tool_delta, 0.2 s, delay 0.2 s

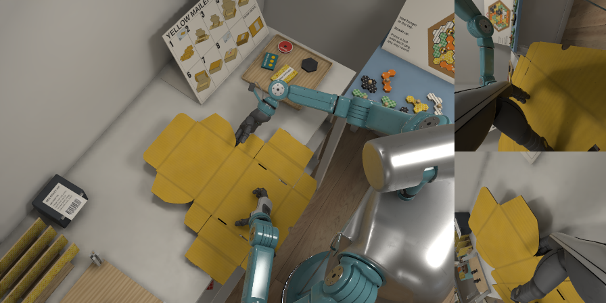R 54 1489 818, -43 -3 -90, -35 93 13, 73, tips 15 3 125, 21 91 125, 4 91 125. L 86 1538 612, -51 79 34, -55 1 -84, 96, tips 15 12 123, 21 -106 124, 4 -106 126. Base. Camera 2365, 1 88 47, 100 -1 0

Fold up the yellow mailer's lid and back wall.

R500500500500500500499t500500500i500498501m500501500 L506500518500500500500t500500500i500500500m500500500 B500500500
